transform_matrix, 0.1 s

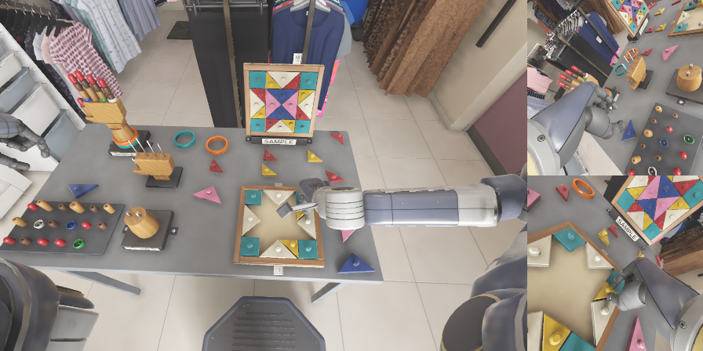R 408 -101 39, 0 0 -100, 98 17 0, 1, tips 15 35 125, 16 58 125, 7 44 66, -10 42 59, -21 41 54. L 411 528 220, 0 0 -100, -82 58 0, 14, tips 15 -27 124, 15 -68 125, 7 -44 74, -10 -40 66, -21 -39 59. Base. Head 2 55. Camera 105 4 617, 57 2 -82, 3 -100 0
right matrix: -0.173 0.985 -0.004 0.408 0.985 0.173 -0.002 -0.101 -0.001 -0.004 -1.000 0.039; gripper: 0.001; thumb: 0.015 0.035 0.125; index: 0.016 0.058 0.125; middle: 0.007 0.044 0.066; ring: -0.010 0.042 0.059; little: -0.021 0.041 0.054
left matrix: -0.577 -0.817 -0.005 0.411 -0.817 0.577 -0.005 0.528 0.007 0.001 -1.000 0.220; gripper: 0.014; thumb: 0.015 -0.027 0.124; index: 0.015 -0.068 0.125; middle: 0.007 -0.044 0.074; ring: -0.010 -0.040 0.066; little: -0.021 -0.039 0.059
base: 0.000 0.000 0.000
head: 0.033 0.957

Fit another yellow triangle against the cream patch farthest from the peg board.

right matrix: -0.173 0.985 -0.004 0.409 0.985 0.173 -0.002 -0.103 -0.001 -0.004 -1.000 0.036; gripper: 0.000; thumb: 0.015 0.040 0.123; index: 0.017 0.052 0.124; ring: -0.010 0.041 0.059; little: -0.021 0.041 0.053
left matrix: -0.577 -0.817 -0.005 0.411 -0.817 0.577 -0.004 0.528 0.006 0.001 -1.000 0.221; thumb: 0.015 -0.026 0.124
